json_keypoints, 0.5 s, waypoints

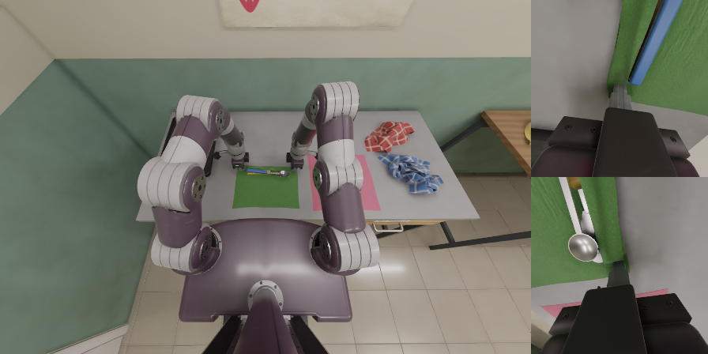R 450 -139 814, 1 0 -100, 100 -1 1, 0. L 452 120 814, 0 0 -100, -100 0 0, 0. Base. Head 0 62. Camera 6 0 1565, 47 0 -88, 0 -100 0
{"right": {"points": [449.2, -138.4, 934.4, 440.2, -138.5, 814.4, 460.2, -138.7, 814.5]}, "left": {"points": [451.1, 120.0, 934.2, 441.7, 119.6, 814.2, 461.7, 119.5, 814.3]}, "base": [0.0, 0.0, 0.000], "head": [0.001, 1.083]}

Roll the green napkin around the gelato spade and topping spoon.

{"right": {"points": [468.5, -138.6, 933.5, 459.6, -138.6, 813.4, 479.6, -138.8, 813.6]}, "left": {"points": [470.0, 119.5, 932.3, 460.4, 119.2, 812.3, 480.4, 119.1, 812.4]}, "base": [0.1, 0.1, 0.000]}
